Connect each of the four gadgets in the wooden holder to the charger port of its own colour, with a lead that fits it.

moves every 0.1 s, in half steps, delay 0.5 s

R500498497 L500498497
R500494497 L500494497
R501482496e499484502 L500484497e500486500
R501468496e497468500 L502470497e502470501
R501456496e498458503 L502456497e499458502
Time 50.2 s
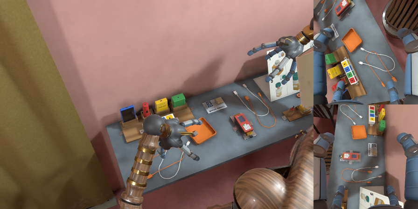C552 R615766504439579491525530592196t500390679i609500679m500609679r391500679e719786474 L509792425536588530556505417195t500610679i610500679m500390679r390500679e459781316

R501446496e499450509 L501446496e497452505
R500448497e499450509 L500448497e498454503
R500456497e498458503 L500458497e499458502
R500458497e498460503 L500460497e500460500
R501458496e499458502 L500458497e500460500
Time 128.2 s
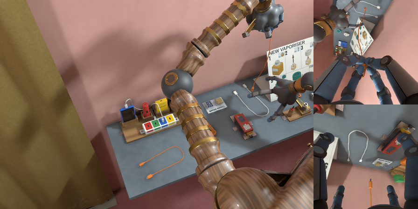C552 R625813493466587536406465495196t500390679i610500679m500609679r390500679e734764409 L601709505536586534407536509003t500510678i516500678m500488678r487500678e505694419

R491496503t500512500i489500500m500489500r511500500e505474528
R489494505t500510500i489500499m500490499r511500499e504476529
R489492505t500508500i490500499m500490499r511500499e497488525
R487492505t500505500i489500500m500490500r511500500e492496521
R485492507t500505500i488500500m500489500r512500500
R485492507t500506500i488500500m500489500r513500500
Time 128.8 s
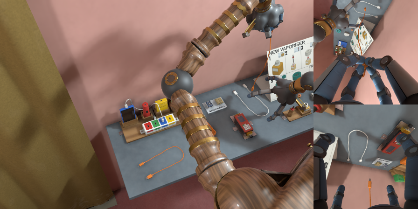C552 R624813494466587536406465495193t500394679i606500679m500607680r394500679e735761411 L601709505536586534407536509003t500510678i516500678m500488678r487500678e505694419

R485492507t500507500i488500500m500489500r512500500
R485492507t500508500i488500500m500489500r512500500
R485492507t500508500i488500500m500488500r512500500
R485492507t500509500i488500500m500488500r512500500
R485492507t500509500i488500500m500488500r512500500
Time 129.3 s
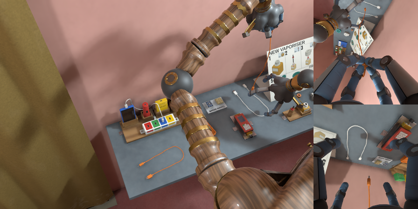C552 R621812496466587536406465495159t500409679i585500679m500587679r415500679e734758418 L601709505536586534407536509003t500510678i516500678m500488678r487500678e504694419

R484492506t500509500i488500500m500488500r512500500
R485492507t500510500i488500500m500488500r512500500
R487492508t500511500i488500500m500488500r512500500
R485492507t500512500i488500500m500487500r512500500
R485492507t500512500i488500500m500487500r512500500
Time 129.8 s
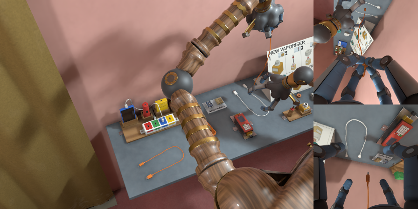C552 R617810499466587536406465495131t500420679i569500679m500571679r432500679e731758422 L601709505536587534407536509003t500510678i516500678m500488678r487500678e504694419

R485490507t500512500i488500500m500487500r512500500
R484490506t500513500i488500500m500487500r512500500
R487492505t500513500i487500500m500487500r512500500
R489494505t500513500i494500500m500494500r505500500
R491494503t500513500i495500500m500494500r505500500
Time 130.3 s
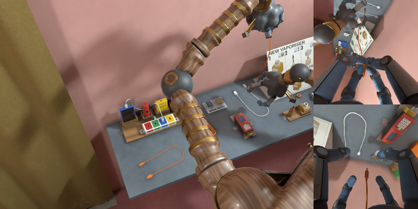C552 R613809502466587536406465495096t500437679i551500679m500552679r450500679e728758427 L601709505536587534407536509003t500510678i516500678m500488678r487500678e504694419

R492494504t500502499i497500499m500496499r503500499
R493496503t500503498i491500497m500491497r509500497
R494496501t500505500i499500500m500499500r501500500
Rt500504500i498500499m500497499r502500499
Rt500505499i495500498m500494498r505500498
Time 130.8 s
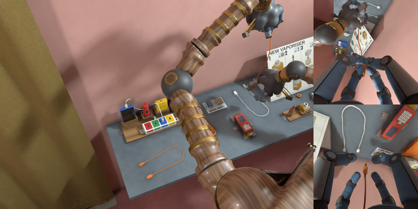C552 R610807504466587536406465495056t500458679i533500679m500534679r467500679e726758431 L601709505536587534407536509003t500510678i516500678m500488678r487500678e504694419

Rt500502500i502500501m500502501r498500501
Rt500502500i499500500m500500499r501500500
Rt500500501i505500502m500505502r495500502
Rr497500501
hold
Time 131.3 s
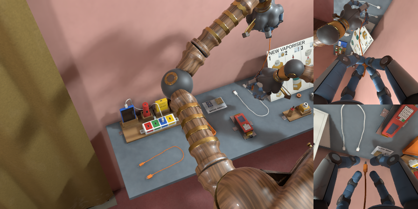C552 R608806506466587536406465495041t500468678i528500678m500528678r472500678e724758433 L601709505536586534407536509003t500510678i516500678m500488678r487500678e504694419

hold
R495498504498500499500t500504500i496500500m500496500r503500500
R492498509494500498500t500505500i495500500m500494500r504500500
R490500510491500499500t500505500i495500500r504500500
R492500511494500498500t500505500i495500500m500494500r505500500
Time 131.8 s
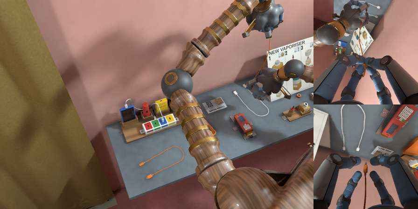C552 R608806506466587536406465495040t500469679i530500679m500529679r470500678e724758433 L601709505536586534407536509003t500510678i516500678m500488678r487500678e504694419

R494498505497500498500t500505500i495500500m500494500r505500500
R498496499t500505500i494500500m500494500r505500500
Rt500505500i494500500m500494499r505500500
Rt500505500i494500499m500493499r505500500
Rt500505500i494500500m500499500r501500500
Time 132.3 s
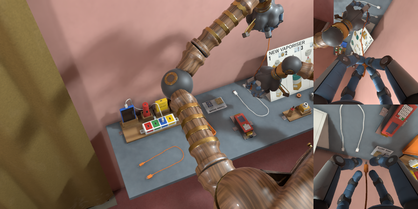C552 R607807508467589531406466497029t500476679i525500679m500524679r474500679e722756438 L601709505536587534407536509003t500510678i516500678m500488678r487500678e504694419

Rt500505500i494500500
Rt500505500i495500500m499501499
Rt500505499i494500499
Rt500505500i494500500
Rt500505500i494500500
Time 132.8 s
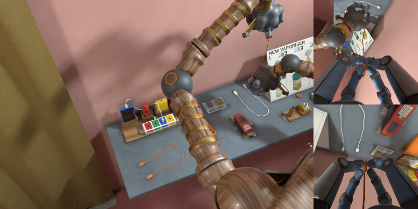C552 R607806509467589531406466497014t500483679i517500679m501517679r480499679e721756439 L601709505536586534407536509003t500510678i516500678m500488678r487500678e504694419

Ri496499499r502500500
Rt500508494i486499491m500488494r513500493
Rt500513490i478498484m500480488r521500488
Rt500515489i476498483m499478487r522500487
Ri478499485r522501487
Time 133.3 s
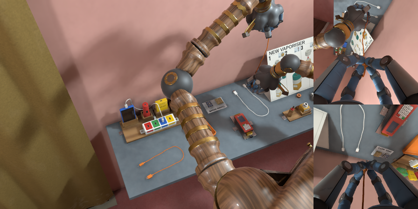C552 R606807509467589531406466497010t500489680i511501681m500518679r479500679e721756439 L601709505536587534407536509003t500510678i516500678m500488678r487500678e504694419

hold
Ri478499485m499479487r523501486
Rt500515491i477499484
hold
Rt500507496i489500493m499490494r511501494
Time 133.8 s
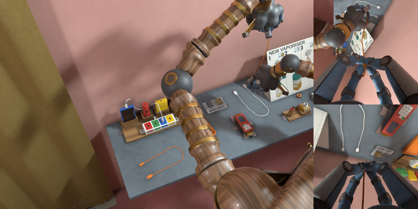C552 R606807509467589531406466497004t500492678i508501678m501515677r481499678e721756439 L601709505536586534407536509003t500510678i516500678m500488678r487500678e504694419

Rt500499500i501500500m500500501r500500501
Rm500501500r499500500
Rt500499499i501500499m500501499r499500499
Rt500498499i501500499m500502499r498500499
Rt500497500i503500500m500503500r497500500
Rt500489500i512499500m499508500r492500500
Rt500491501m499507501r494501501
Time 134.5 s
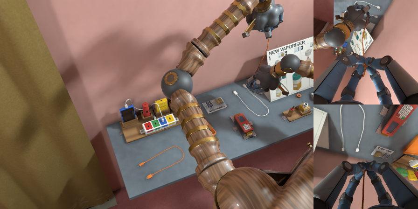C552 R606807509467589531406466497007t500490679i510501679m501517678r480499679e721756439 L601709505536586534407536509003t500510678i516500678m500488678r487500678e504694419

Ri508499500m499504501r498501500
Ri503499501m500499501r502501500
R497500498t500499500m500497501r504500500
R497500500r504500500
R496500502r504500500
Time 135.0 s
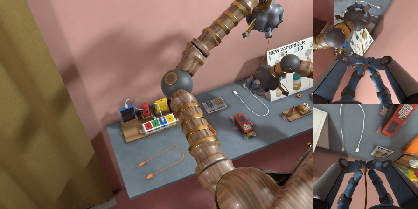C552 R606807509467589531406466497021t500482678i516501678m501522677r474499678e721756439 L601709505536586534407536509003t500510678i516500678m500488678r487500678e504694419

R496502502
R496502502
hold
Rm500498499
Rt500503500i497500500m500495499r503500500
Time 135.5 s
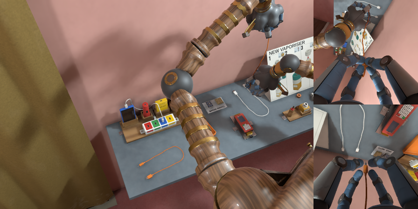C552 R606807509467589531406466497025t500479679i522500679m500523679r476500679e721756439 L601709505536586534407536509003t500510678i516500678m500488678r487500678e504694419

Rt500504500i495500500m500494500r505500500
Rt500504500i495500500
Rt500504501i495500500m499501500r499501500
Rt500504501i494500500m499501499
Rt500505500i494500500
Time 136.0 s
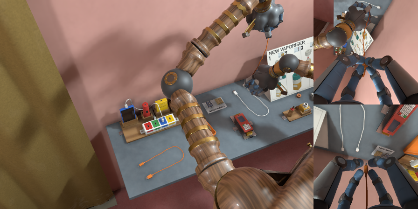C552 R606807510467589531406466497023t500479679i521500679m500521679r479500679e720756440 L601709505536587534407536509003t500510678i516500678m500488678r487500678e504694419

Rt500506499i494500499
Rt500506499i494500499
Rt500506499i494500499
Rt500502499i497499498m500497499r503500499
Rt500503497i495498496m500494497r506500497
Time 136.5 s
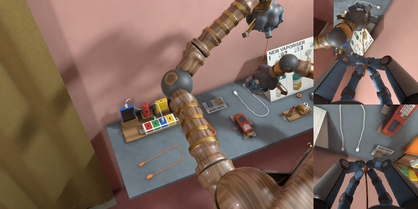C552 R606807510467589531406466497016t500485680i514500679m500521680r479499679e720756440 L601709505536587534407536509003t500510678i516500678m500488678r487500678e504694419

Ri495498496
Rt500504498i493498497m499494498r505501498
hold
hold
Rt500503498i495498497
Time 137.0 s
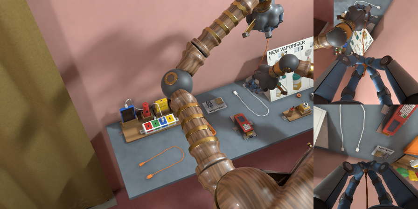C552 R606807510467589531406466497011t500490679i511502680m501520679r480499679e720756440 L601709505536587534407536509003t500510678i516500678m500488678r487500678e504694419

hold
Ri495499497
Rt500502499
hold
hold
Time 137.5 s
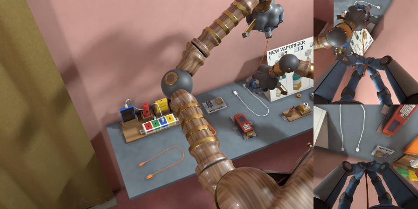C552 R606807510467589531406466497008t500491678i510503679m501518679r483498678e720756440 L601709505536587534407536509003t500510678i516500678m500488678r487500678e504694419

hold
hold
hold
Ri496499498
hold
hold
hold
hold
hold
hold
Rt500501499i496500498
Rt500501499
Rt500501499
hold
Rt500502499
hold
hold
hold
hold
hold
hold
hold
hold
Rt500501499i497500498
hold
hold
Rt500501499
hold
hold
hold
hold
hold
hold
hold
hold
hold
hold
hold
hold
Rt500502499
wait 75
Rt500501499i497500498
Rt500496500i503500499m499499498r499502499
Rt500485501i514500501m499506500r492502501
Rt500481501i520500501m499511500r488502501
Rt500484500i518499501m499511500r489502501
Rt500492500i510499500
Rt500498500i504499500
Ri501499500r499500500
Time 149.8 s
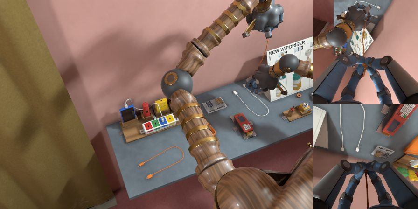C552 R606807510467589531406466497010t500489678i511503678m501518679r483498678e720756440 L601709505536587534407536509003t500510678i516500678m500488678r487500678e504694419

Ri500499500
R501498496502500504500
R501498496504500505500i499499500
R502498494505500506500t500501500
R502498494507500507500
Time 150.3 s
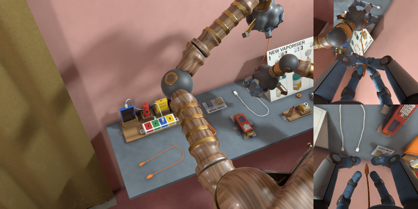C552 R606807510467589531406466497042t500469678i531502679m500530678r470500679e720756440 L601709505536586534407536509003t500510678i516500678m500488678r487500678e504694419

R502498494507500507500
R501498496507500505500
R501498496505500503500
hold
hold
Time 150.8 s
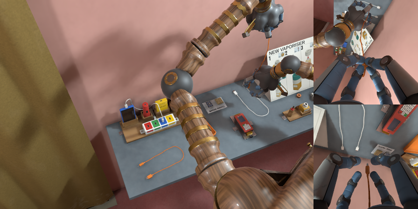C552 R606807510464587533407463496042t500469678i530500679m500530678r470500678e722758436 L601709505537586534407536509003t500510678i516500678m500488678r487500678e504694419

hold
hold
hold
hold
hold
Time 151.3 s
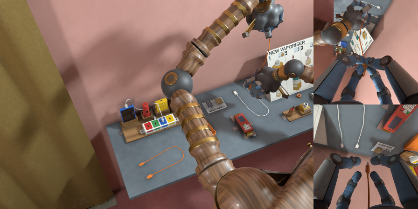C552 R606807510460584537409460494041t500470678i530500679m500530678r470500678e724761431 L601709505537586534407536509003t500510678i516500678m500488678r487500678e504694419

hold
hold
R494500498502500504500i499500500
R491500499505500506500t500504500i495500500m500496500r504500500
R491498499505500506500
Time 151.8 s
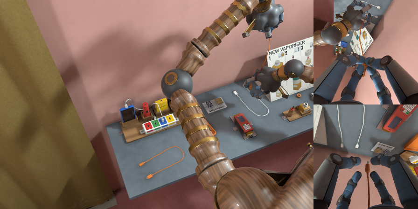C552 R606807510460584537409460494041t500470678i530500679m500530678r470500678e724761431 L601709505536586534407536509003t500510678i516500678m500488678r487500678e504694419

R493498500505500503500t500504500r504500500
R496498499t500501499i496500498m500498499r503500499
Rt500508496i487500493m500488494r512500494
Rt500501500i499500500m500499500r501500500
Rt500504499i494500498m500494498r506500498
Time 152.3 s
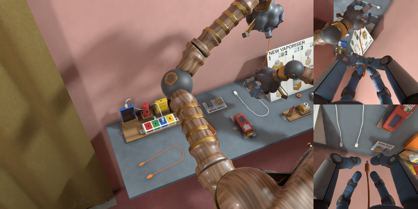C552 R605808510458582538410457494039t500471678i529500679m500530678r471500679e723763430 L601709505536587534407536509003t500510678i516500678m500488678r487500678e504694419

Rt500497502i505500503m500505503r496500503
Rt500501502i500500503m500500503r500500503
Rt500501502r500500503
Rt500504501i497500501m500497501r504500501
Rt500505500i494500500m500494500r506500500
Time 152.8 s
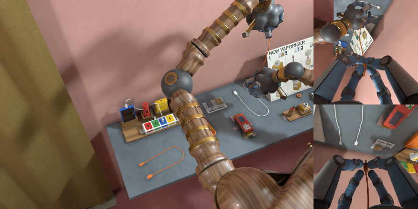C552 R604808510457581540410456493023t500478676i518500675m500521675r480500676e723764429 L601709505536586534407536509003t500510678i516500678m500488678r487500678e504694419

Rt500505500i494500500m500494500r507500500
Rt500505499i494500499m500494499r507500499
Rt500505500i494500499m500494499r507500499
Rt500505500i498500499m500494499r502500499
Rt500504497i491500495m500492496r509500495
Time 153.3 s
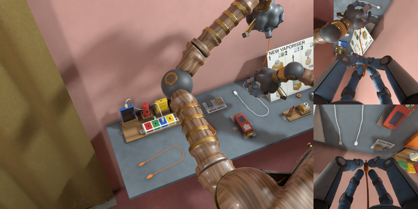C552 R604808510457581540410456493023t500479679i520500679m500522679r479500680e723764429 L601709505536586534407536509003t500510678i516500678m500488678r487500678e504694419

Rt500512492i479500487m499481488r521500487
Rt500519486i470500478m499472479r531500478
Rt500520486i469500477m499472479r531500477
Ri469500478m499473481r530500478
hold
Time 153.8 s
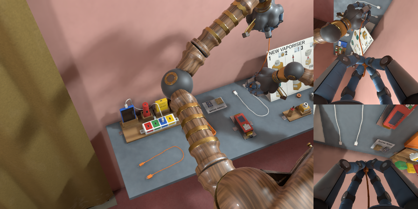C552 R604808510457581540410456493010t500486680i515500680m500515680r486500680e723764429 L601709505536586534407536509003t500510678i516500678m500488678r487500678e504694419

Rr530500479
Ri470500479
hold
R495496497 L490504493
R489496495501498498500 L475514490499498502500
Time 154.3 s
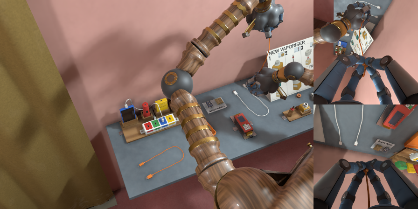C552 R604808510457581540410456493005t500487677i513500678m501512677r488500678e723764429 L601709505536586534407536509003t500510678i516500678m500488678r487500678e504694419

R481494492501496498500 L453530487498496503500
R476492493502494497500 L435544482495494504500
R470492491503494495500 L420554478495492504500
R465492490502494494500 L409560476495492504500e439538472
R461490490503492492500i469500478m498474482r530499479 L406564474492492504500e436538465
R456488489505490493500 L408564475492492504500e444538466
R451488486505488493500 L408564475494492505500e446536465
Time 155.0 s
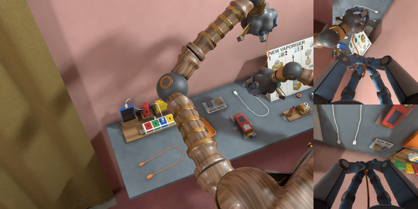C552 R602807510457581540410457491005t500487677i513500678m501512677r488500678e722764431 L594714503534588534406534506003t500510678i516500678m500488678r487500678e500697418

R449488486504488491500 L408566475493492507500e447538461
R446486487504488491500 L407564477493492507500e453536462
R446484487504486491500 L407562477494492505500e452536457
R447488485504486491500 L405566475494490505500e455536456
R446486487506488492500 L408564475494490505500e459532457
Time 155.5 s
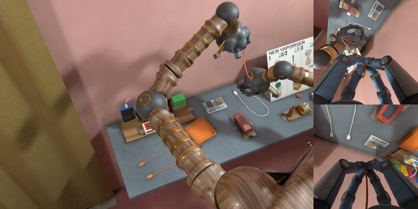C552 R591805508459583539409463482005t500487677i513500678m501512677r488500678e716761440 L569731498528590532405531497003t500510678i516500678m500488678r487500678e482708409

R446486487505488493500 L408564475494490505500e462532457
R446486487503488492500 L408564475495492507500e465532456
R446486487503486492500 L408564475495492507500e468532456
R446486487504486491500 L407564477494490508500e469528454
R448486488504488491500 L407566477495490507500e474528457
